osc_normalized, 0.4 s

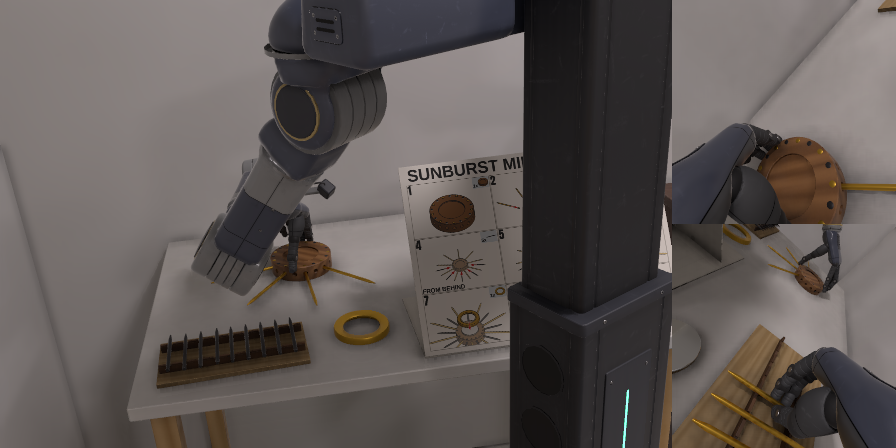R 394 -410 835, 0 1 -100, 46 89 1, 1, tips 15 40 124, 24 56 125, 7 56 125, -10 41 58, -22 41 53. L 575 11 832, 1 0 -100, -73 69 -1, 96, tips 15 19 120, 21 -110 122, 4 -109 124, -13 -103 121, -28 -101 104. Base. Camera -626 634 1479, 79 -47 -40, -54 -84 -9

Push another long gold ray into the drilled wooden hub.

[0.026, 0.289, 0.180, -0.009, 0.004, 0.139, 1.00, 0.000, 0.000, 0.000, 0.000, 0.000, 0.000, 0.000, 0.000, 0.000, 0.000, 0.004, -0.008, -0.002, 0.006, -0.010, 0.000, 0.000, 0.000, -0.006, 0.010, -0.281, -1.00, 0.000, 0.000, 0.000, 0.001, -0.008, -0.004, 0.000, 0.000, 0.000, 0.000, 0.000, 0.000, 0.000, 0.000, 0.000, 0.000, 0.000, 0.000]
